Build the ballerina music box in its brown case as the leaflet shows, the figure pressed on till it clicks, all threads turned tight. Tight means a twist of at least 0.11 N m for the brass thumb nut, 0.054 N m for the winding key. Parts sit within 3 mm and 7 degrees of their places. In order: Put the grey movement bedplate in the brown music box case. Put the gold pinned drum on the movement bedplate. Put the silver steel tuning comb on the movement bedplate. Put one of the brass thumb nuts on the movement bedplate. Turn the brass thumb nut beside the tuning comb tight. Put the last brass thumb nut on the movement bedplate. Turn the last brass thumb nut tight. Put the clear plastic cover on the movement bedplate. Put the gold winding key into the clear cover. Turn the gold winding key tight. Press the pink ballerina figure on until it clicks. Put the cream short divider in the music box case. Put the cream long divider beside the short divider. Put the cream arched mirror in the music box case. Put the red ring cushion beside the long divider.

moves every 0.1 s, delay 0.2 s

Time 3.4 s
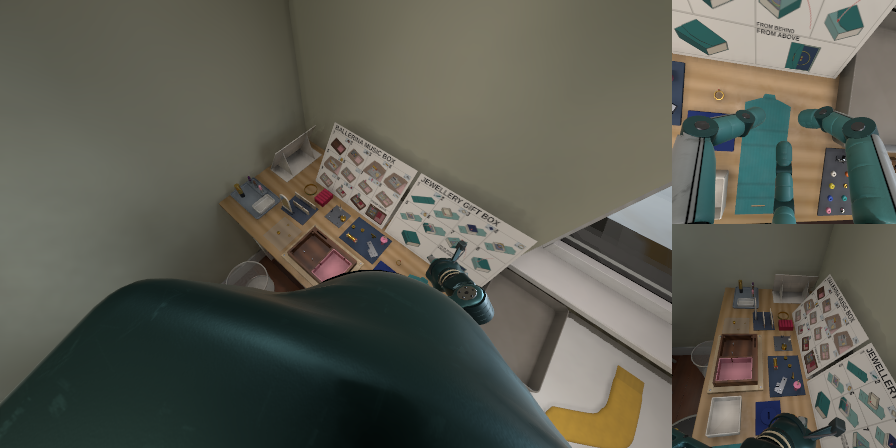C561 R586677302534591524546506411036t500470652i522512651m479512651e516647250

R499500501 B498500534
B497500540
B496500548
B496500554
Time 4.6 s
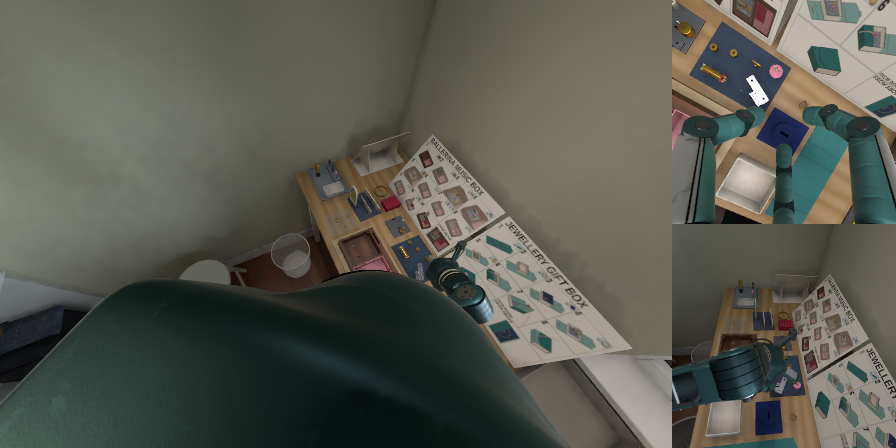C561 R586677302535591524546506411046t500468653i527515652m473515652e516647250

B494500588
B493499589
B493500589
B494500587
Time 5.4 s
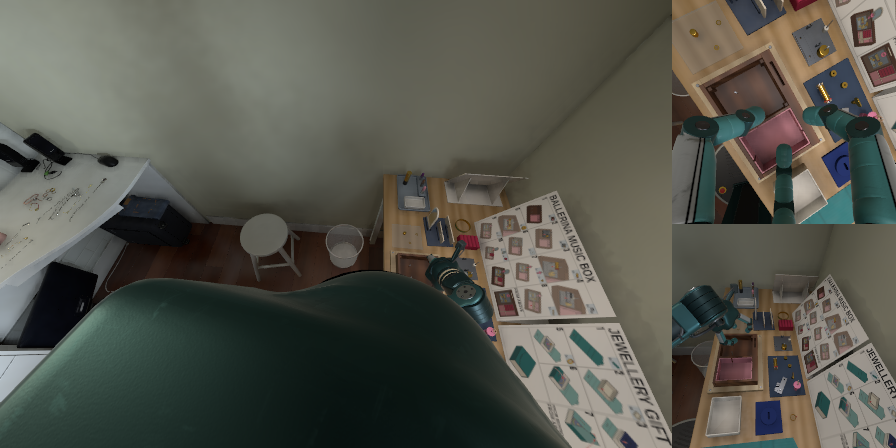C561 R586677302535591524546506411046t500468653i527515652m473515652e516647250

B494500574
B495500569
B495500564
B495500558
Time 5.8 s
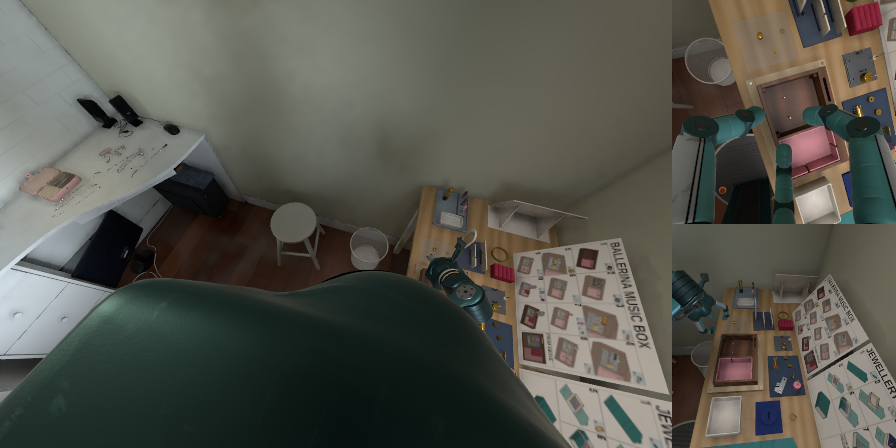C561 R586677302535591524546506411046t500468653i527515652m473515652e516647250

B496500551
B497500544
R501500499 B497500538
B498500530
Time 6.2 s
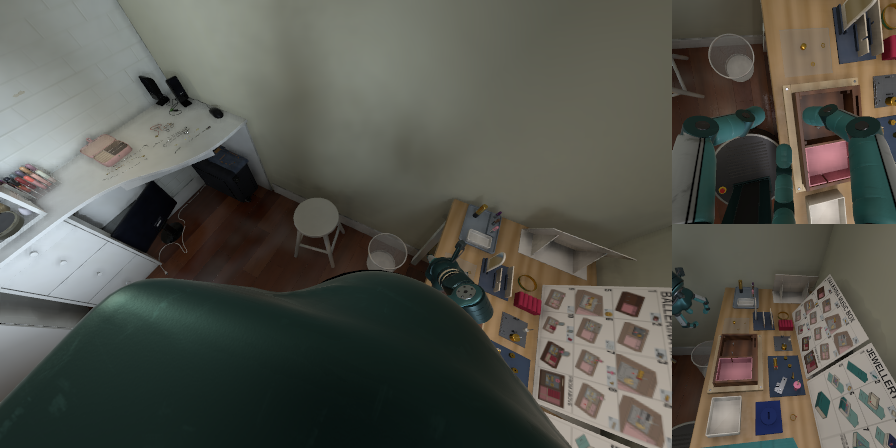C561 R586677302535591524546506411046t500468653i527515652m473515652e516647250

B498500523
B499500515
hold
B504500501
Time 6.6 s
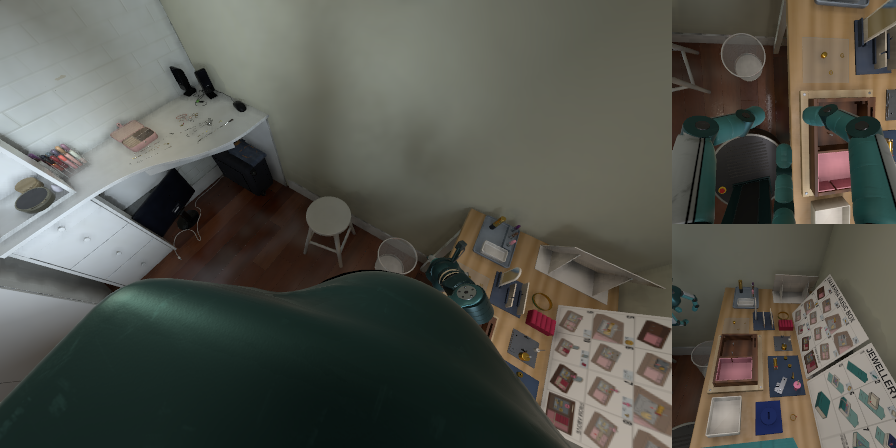C561 R586677302535591524546506411046t500468653i527515652m473515652e516647250

B513500499
B526500499
B539500498
B550500497
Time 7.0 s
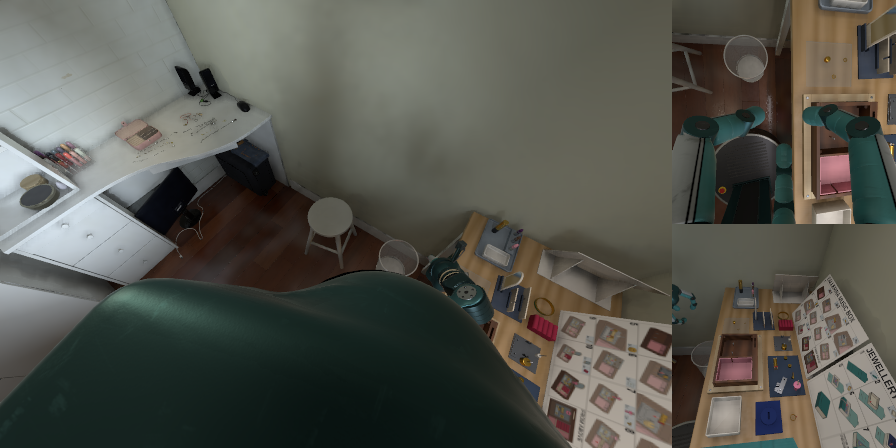C561 R587677303535591525546506411046t500468653i527515652m473515652e516647251

B558500498
B564500498
B567500499
R500500499 B567500499
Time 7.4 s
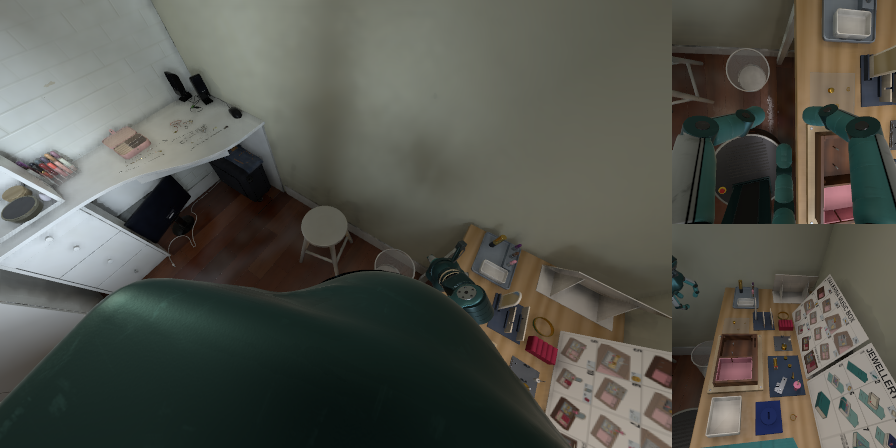C561 R586677302535591524546506411046t500468653i527515652m473515652e514647247

B565500500
B559500500
B552500500
B543500500
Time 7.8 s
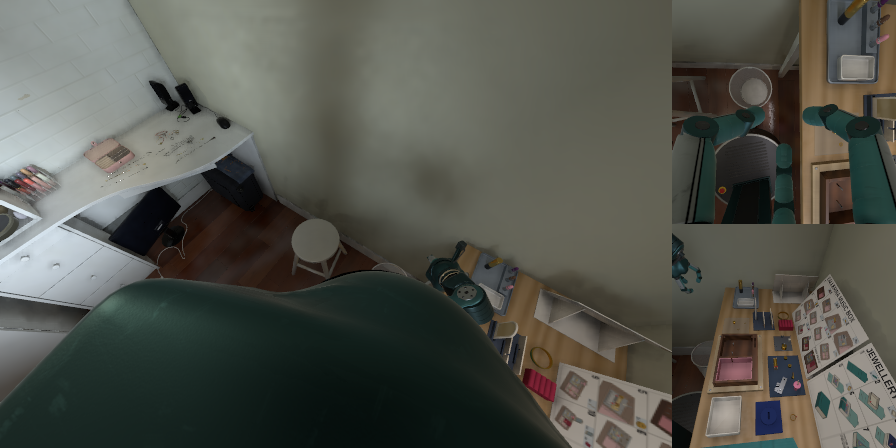C561 R586677302534591524546506411046t500468653i527515652m473515652e514647247

B531500500
B518500500
B507500499
B501500494
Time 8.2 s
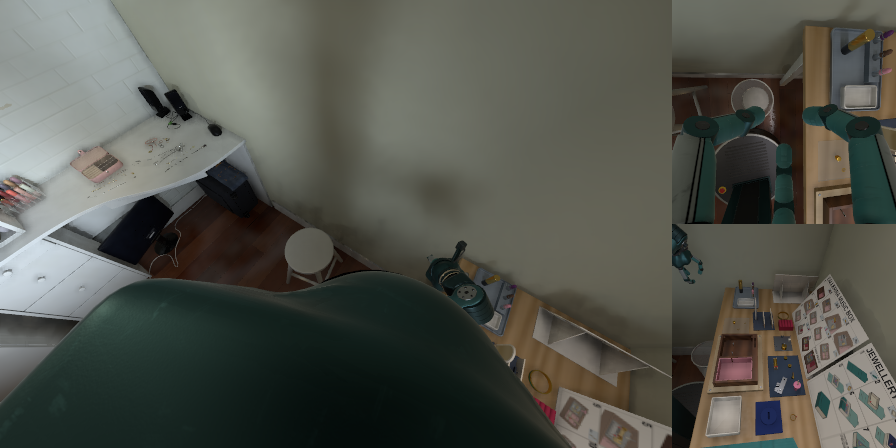C561 R586678301534591524546506411046t500468653i527515652m473515652e515647248

B499500486
B499500475
B500500465
R501501501500501500500 B500500455
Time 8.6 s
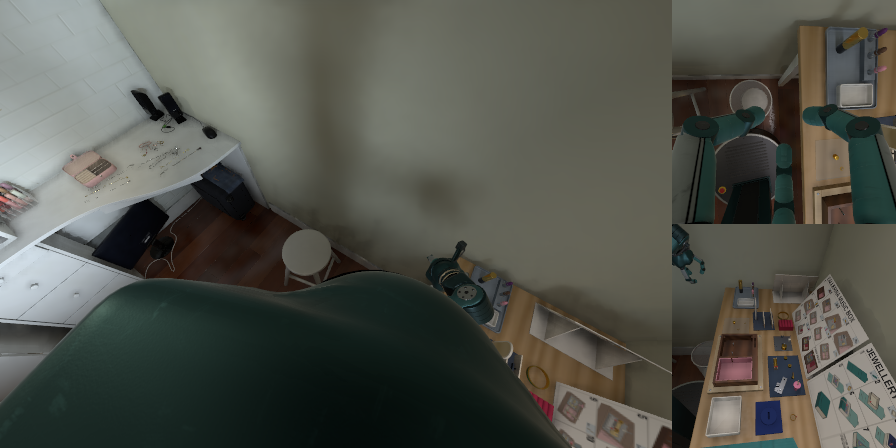C561 R586677302535591524546506411046t500468653i527515652m473515652e516647251

R501500500 B500500446
B500500439
R500499498 B500500432
B500500427
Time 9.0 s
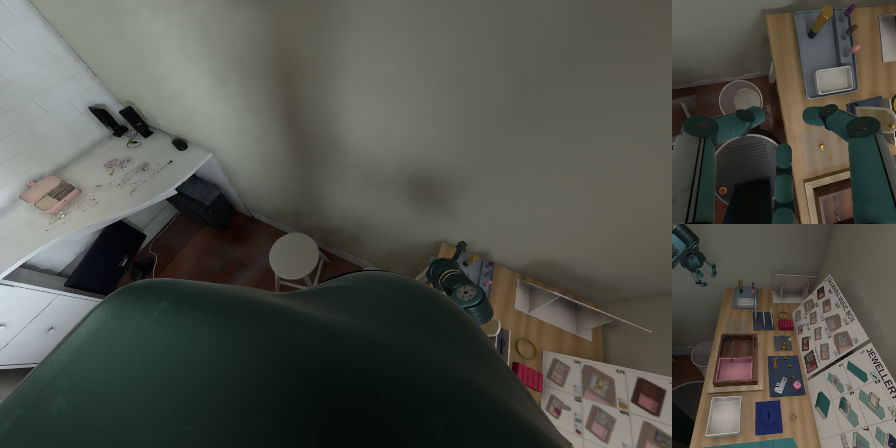C561 R586677302535591524545506411046t500468653i527515652m473515652e515647250

B500500422
B501500419
B501500416
B500500415
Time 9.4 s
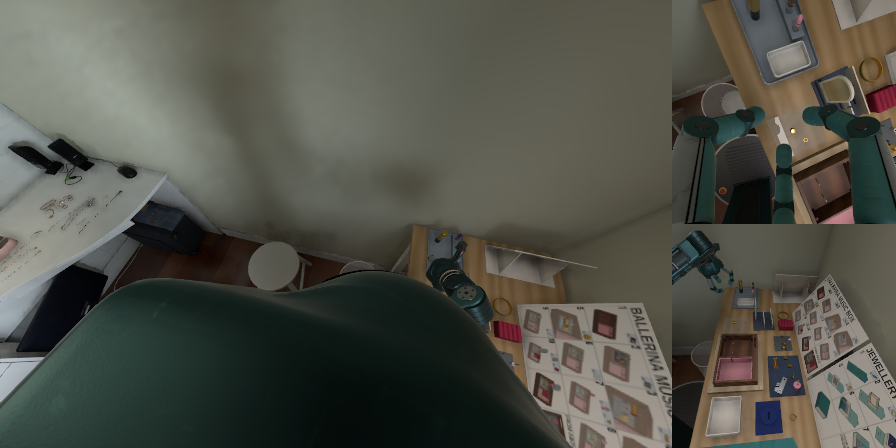C561 R586677302535591524545506411046t500468653i527515652m473515652e515647251

R501500499 B500500415
B500500416
B500500418
B500500422
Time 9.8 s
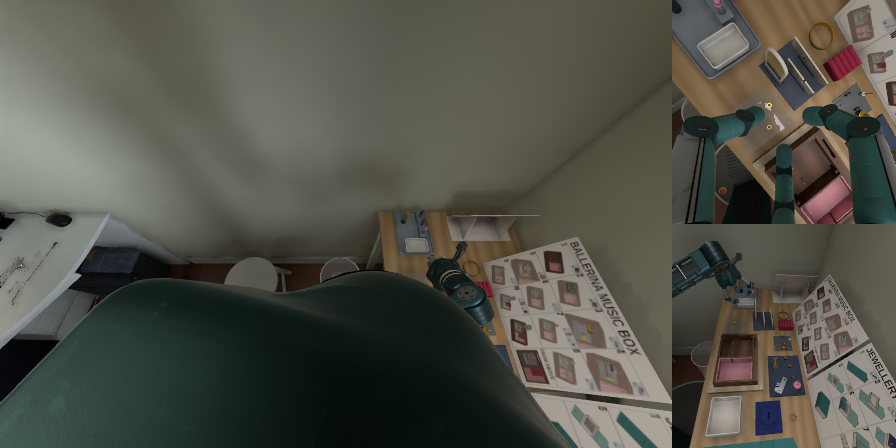C561 R587677302535591524545506411046t500468653i527515652m473515652e515647251

R499500501 B500500428
B500500434
B500500440
B501500447
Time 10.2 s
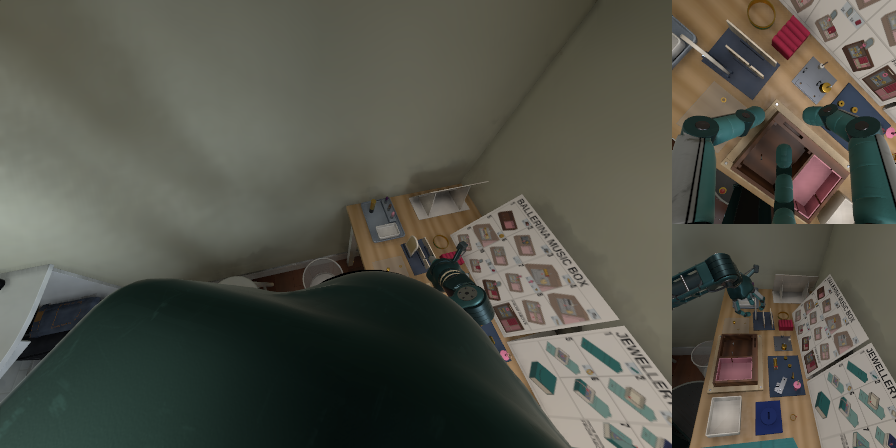C561 R586677302535591524545506411046t500468653i527515652m473515652e515647251

B500500456
B500500466
R499500501 B500500476
B501500486
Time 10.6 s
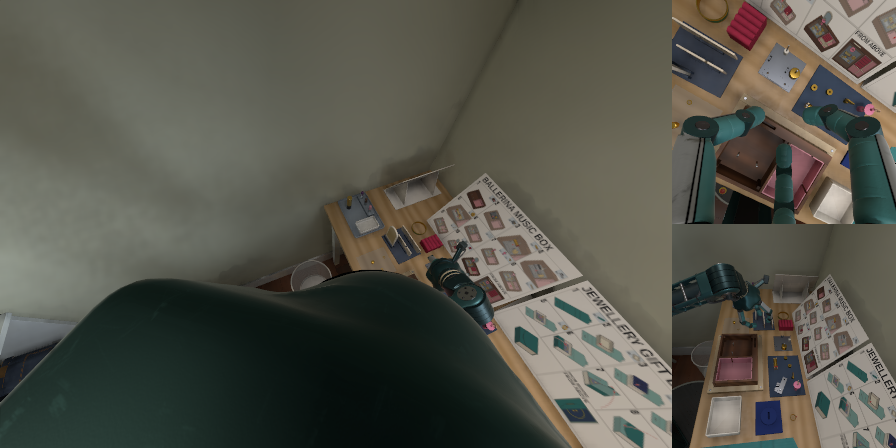C561 R586677302535591524545506411046t500468653i527515652m473515652e515647250

R499500501
hold
hold
hold
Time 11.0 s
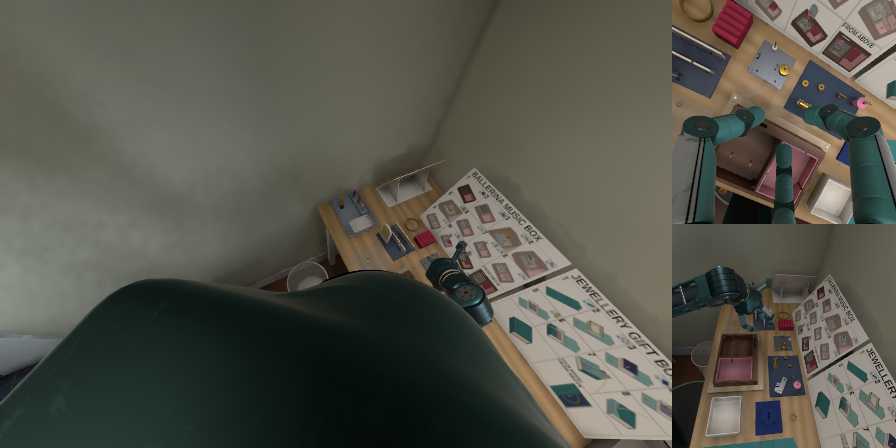C561 R586677302535591524545506411046t500468653i527515652m473515652e515647250

hold
R508495507498500503500
R518492515496500506500
R528494524497500506500
R532502527498500504500
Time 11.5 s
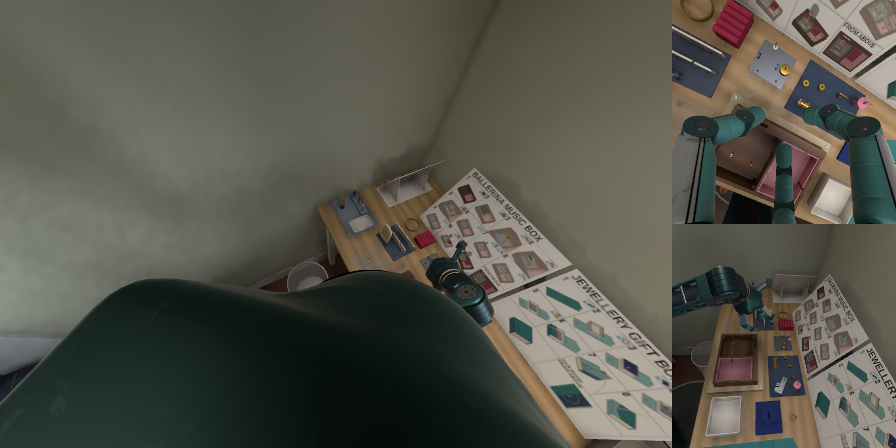C561 R587677303534591523545506411046t500468653i527515652m473515652e518646251

R532511528498499503500
R529518525497499504500
R522521519492500509500
R516522514486501513500
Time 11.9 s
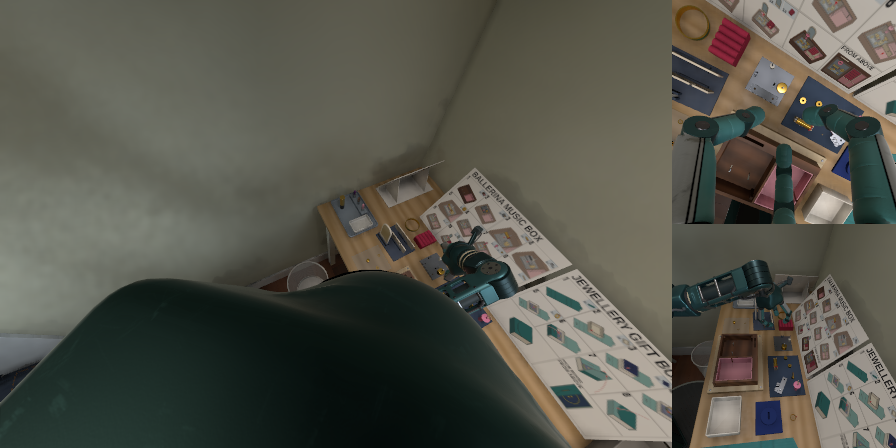C561 R599677313527594519545505411046t500468653i527515652m473515652e534642259

R511521509484501515500
R507519506486501514500
R503511503491500509500
R500504500
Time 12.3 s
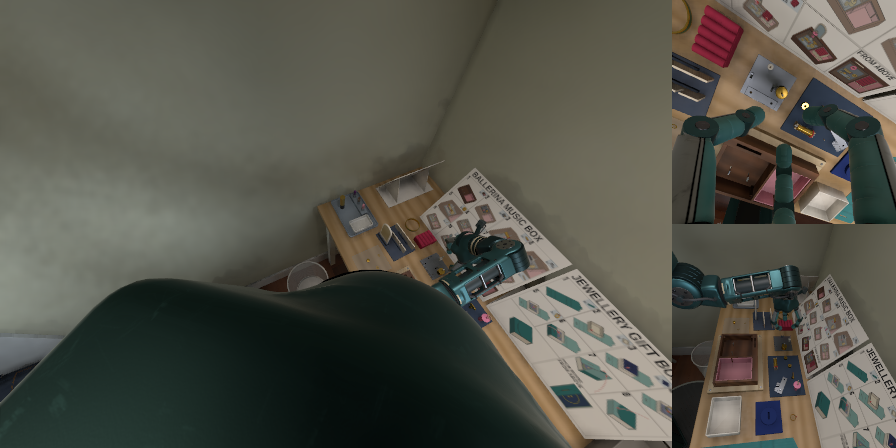C561 R606687319510599502544497410046t500468653i527515652m473515652e550632270

hold
R498500499
hold
R500500501
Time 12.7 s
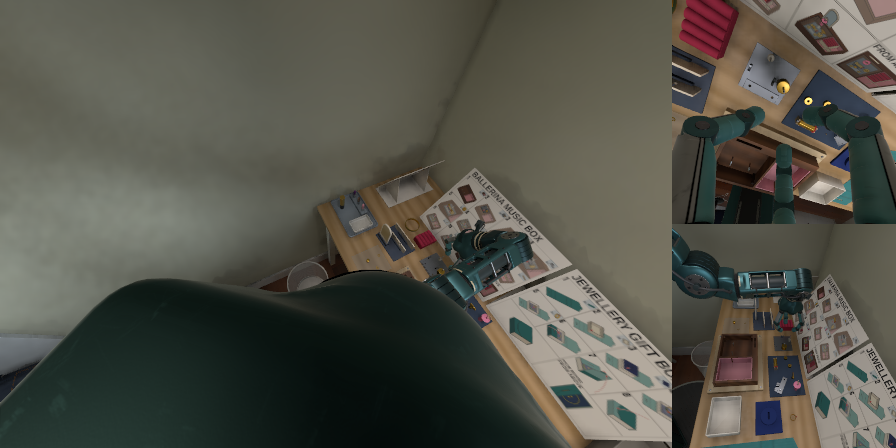C561 R607690319502600494544494411046t500468653i527515652m473515652e556627274

R500502501
R500508500e500508500
R500516499e500517500
R500523499e500523500
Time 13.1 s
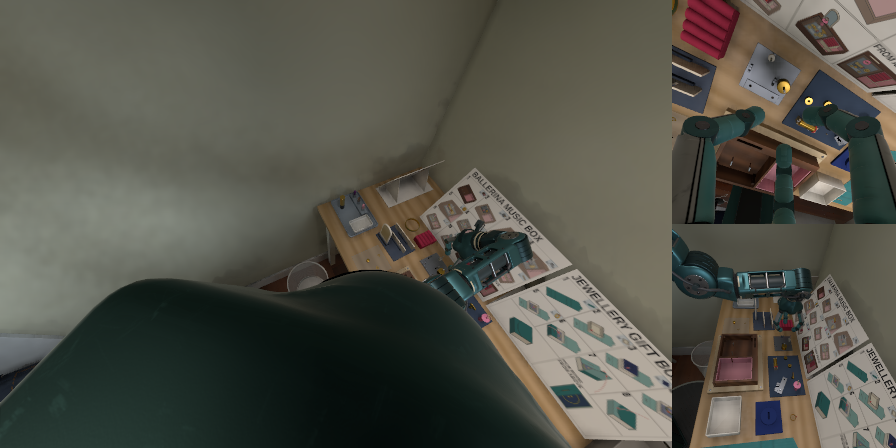C561 R607690320503600494544494411046t500468653i527515652m473515652e555627274

R500527500e500523500
R500526501e500522500
R500523501e500522500
R500521500e500522500
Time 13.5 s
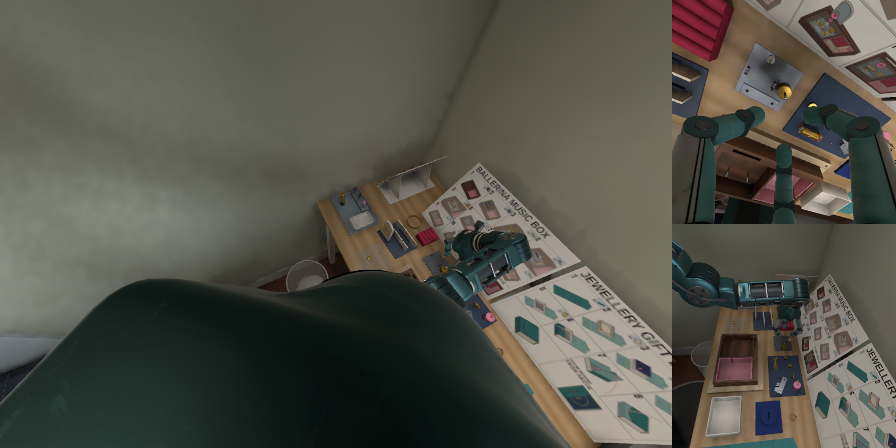C561 R607691320503600494544494411046t500468653i527515652m473515652e556627275

R500519500e500522500
R500514500e499521499
hold
hold
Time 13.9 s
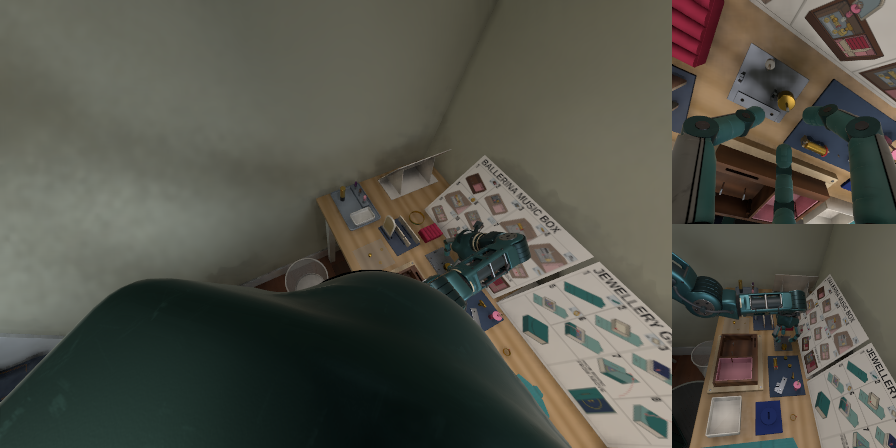C561 R607691320503600494544494411046t500468653i527515652m473515652e556627274

hold
hold
hold
R501507500500501500500
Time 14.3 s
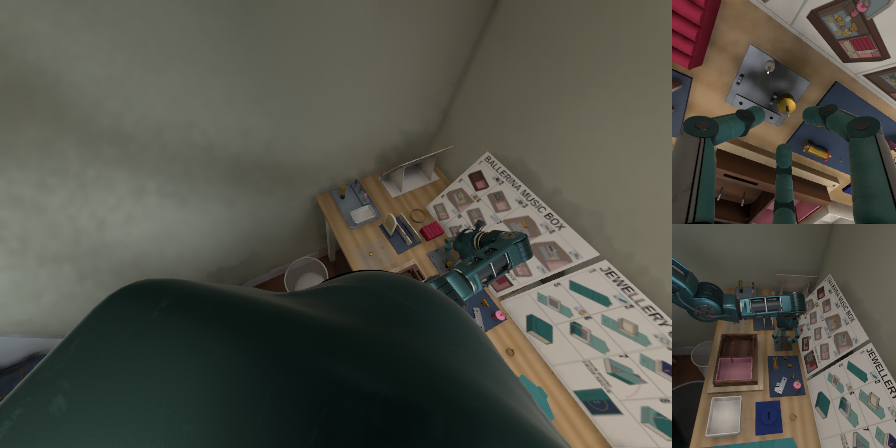C561 R607689320503600495544494411046t500468653i527515652m473515652e556627274

R503514500
R503517500500502500500
R503516500
R502515500500501500500
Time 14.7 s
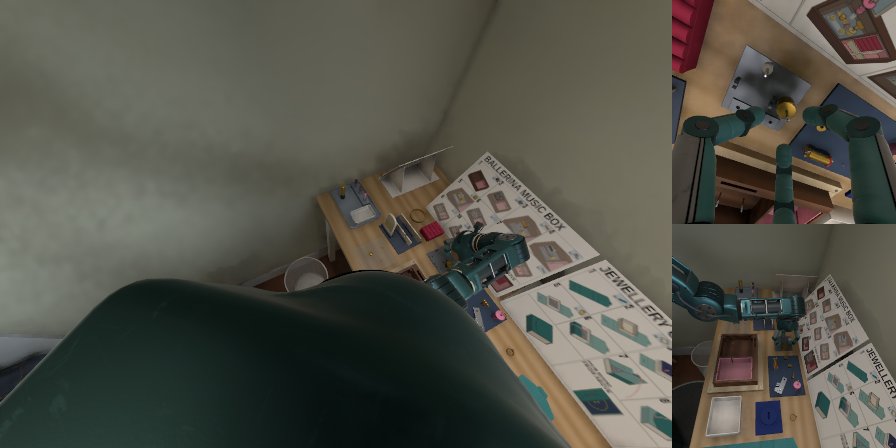C561 R607693320502600494543494410046t500468653i527515652m473515652e556626275

R502514500
R501512500
R500510500
R500508500
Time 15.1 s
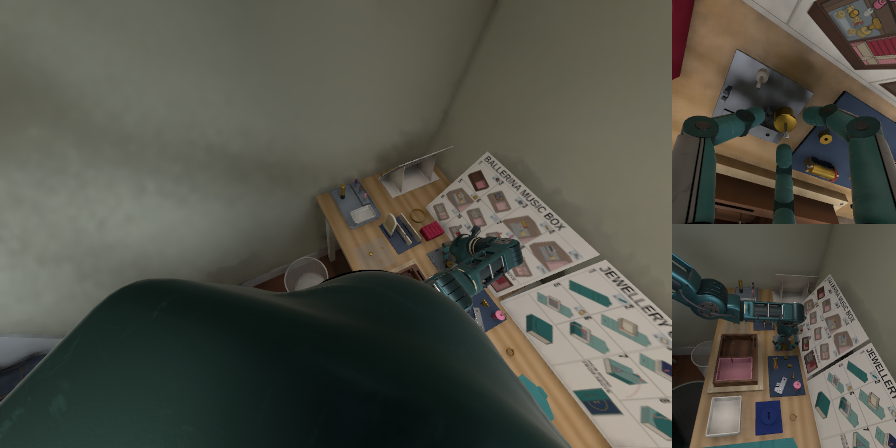C561 R608699320502600494542494409046t500468653i527515652m473515652e558624276

R500506500
R500503500
hold
hold
